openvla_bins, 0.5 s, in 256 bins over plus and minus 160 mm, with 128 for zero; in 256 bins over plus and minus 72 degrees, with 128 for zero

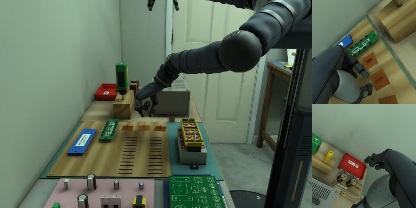R 34 -421 1105, 0 94 35, -100 -3 6, 96, tips 15 -12 123, 21 106 124, 4 106 125, -13 107 122, -28 104 102. L -38 38 948, 0 94 35, 100 1 -2, 5, tips 15 -31 123, 16 -58 125, 6 -44 74, -10 -40 66, -21 -39 59. Base. Camera 430, 1 -94 -35

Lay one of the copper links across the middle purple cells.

128 128 128 128 128 128 255 128 128 128 128 128 128 128 128 128 128 128 128 128 128 128 124 135 135 128 127 127 19 127 131 129 127 122 129 128 128 129 128 128 130 128 128 129 128 128 128
